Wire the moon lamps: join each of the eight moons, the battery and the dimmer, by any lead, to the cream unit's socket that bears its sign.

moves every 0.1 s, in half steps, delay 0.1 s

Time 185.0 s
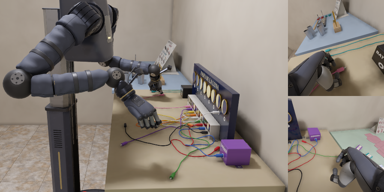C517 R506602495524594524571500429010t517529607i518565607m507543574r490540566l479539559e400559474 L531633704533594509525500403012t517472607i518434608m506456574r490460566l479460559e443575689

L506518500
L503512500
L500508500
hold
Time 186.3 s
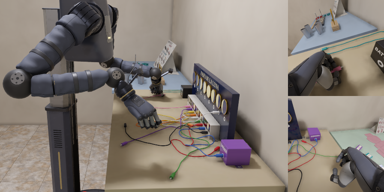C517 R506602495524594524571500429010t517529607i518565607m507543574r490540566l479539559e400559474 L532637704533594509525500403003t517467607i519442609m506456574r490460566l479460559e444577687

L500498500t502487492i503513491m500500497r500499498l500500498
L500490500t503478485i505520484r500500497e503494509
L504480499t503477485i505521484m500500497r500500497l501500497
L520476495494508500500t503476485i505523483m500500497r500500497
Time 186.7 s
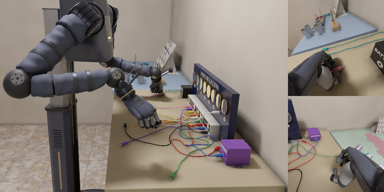C517 R506602495524594524571500429010t517529607i518565607m507543574r490540566l479539559e400559474 L533636704533594509524500403000t518465605i519444608m506456571r490460564l479460557e445576688

L536476491489516502500t503476485m500500497r500500497l501499498
L541484489487520504500i505524482m500500497r500500497l500500498
L541492486487520504500i506524481m500500497r500500497l500500498
L536498488490514501500
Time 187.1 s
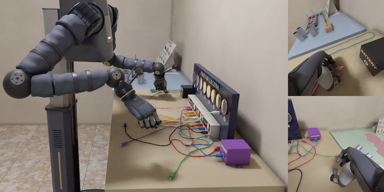C517 R506602495524594524571500429010t517529607i518565607m507543574r490540566l479539559e400559474 L540632702532595497513493401000t517465606i519444609m506456568r490460560l479460555e448574691

L527500491t504476484i506524480m500500497r500499497l500499498
L514500495500502500500
hold
Lm500499498r500499499l500499498
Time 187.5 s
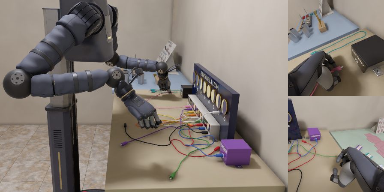C517 R506602495524594524571500429010t517529607i518565607m507543574r490540566l479539559e400559474 L545631700531595493508490401000t518465606i518444609m506456565r490459557l478459552e452575690

hold
hold
Li506524479r499499499
hold
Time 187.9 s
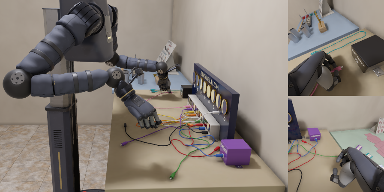C517 R506602495524594524571500429010t517529607i518565607m507543574r490540566l479539559e400559474 L545631700531595493508490401000t518465606i518444609m506455563r490458557l478458551e452575690

hold
hold
hold
L516506502499500499500e514498500
L531510504
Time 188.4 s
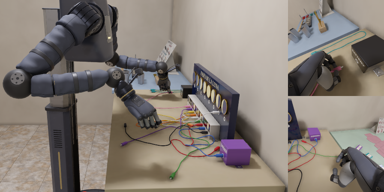C517 R506602495524594524571500429010t517529607i518565607m507543574r490540566l479539559e400559474 L545631700531595493508490401000t518465606i519444609m506455563r490458556l478458551e452575690

L542510504
L544508503500498500500
L535504502
L525500501
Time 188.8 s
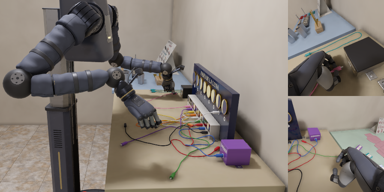C517 R506602495524594524571500429010t517529607i518565607m507543574r490540566l479539559e400558474 L553634701532595493509489401000t518465606i519444609m506455563r490458556l478458551e460576688

L517498501
L513500502
L511500500500498500500
L513500499500494500500t503477485i506524478r500499500
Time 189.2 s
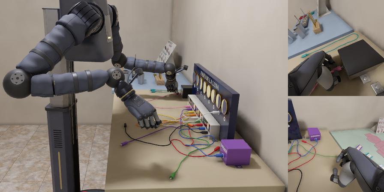C517 R506602495524594524571500429010t517529607i518565607m507543574r490540566l479539559e400558474 L558634701532595493509490401000t518465606i519444609m506455563r490458556l478458551e464576687

L514500500500490500500
L517498501500488500500
L520500501500488500500
L525500501500490500500
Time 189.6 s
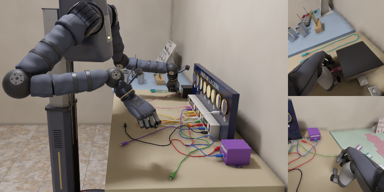C517 R506602494524594524571500429010t517529607i518565607m507543574r490540566l479539559e400558474 L559634701532595495516490402000t517465606i518443609m506455563r490457556l478458551e468577684

L530498502500494500500
L527500502
L528500501t506477485i506525480
hold
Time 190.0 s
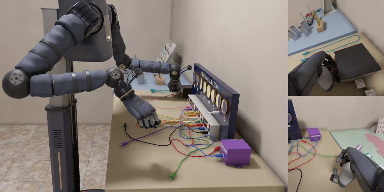C517 R506602494525594524571500429010t517529607i518565607m507543574r490540566l479539559e400558474 L561633701531595497521490403000t514464605i518443609m506455563r490457556l478458551e472578682

R506502500 L521500502500504497500
L514500500500508497500
L508500500499508499500
L506500500499506499500
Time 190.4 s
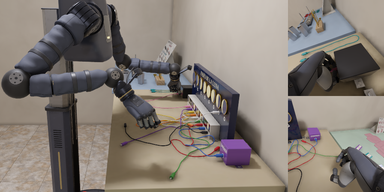C517 R505602494524594524571500429010t517529607i518565607m507543574r490540566l479539559e400558474 L562633701532595496519490402000t513464604i518443610m506455563r490457556l478458551e471578683

L504500499
R504500502 L506500500500502500500
L506500500500502500500
hold
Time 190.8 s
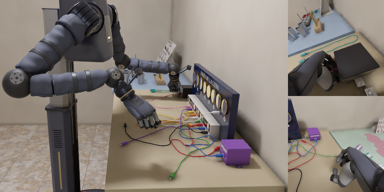C517 R506602494524594524571500429010t517529607i518565607m507543574r490540566l479539559e400558474 L561633701532595495516490402000t514464605i518443610m506455563r490457556l478458551e470577683

L503502500500500500500
hold
hold
L503500500
L501500501
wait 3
L500500500
hold
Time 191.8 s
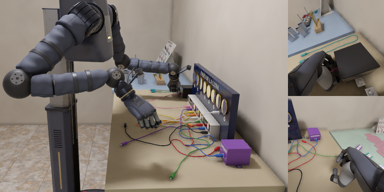C517 R506602495524594524571500429010t517529607i518565607m507543574r490540566l479539559e400558474 L561633701532595496516490402000t514464605i518443610m506455563r490457556l478458551e469577683

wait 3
L501500501t503486492i503516490
L506500500t500499499i500502499
Lt500501500i500499500
L506502500t500503501i499497500
Lt500504500i500497499
